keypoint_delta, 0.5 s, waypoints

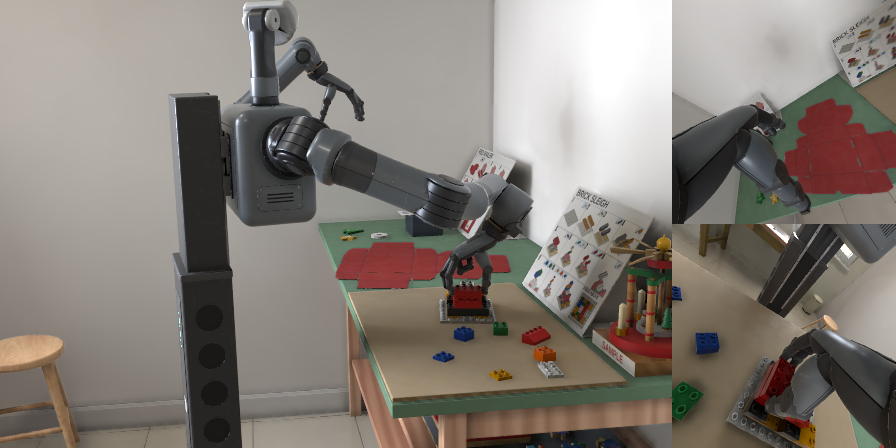R 291 544 1799, 0 100 0, -99 0 13, 57, tips 17 10 124, 27 84 124, 6 84 124, -14 43 56. L 9 182 2346, 0 100 0, -96 0 -27, 96, tips 17 13 122, 29 -106 123, 6 -107 125, -18 -107 121. Base. Camera 629, -1 21 98, 100 3 0

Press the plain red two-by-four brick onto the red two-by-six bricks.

R500519499485501503514501499t504544487i498476496m500478494r500500500 L500500500 B500500500
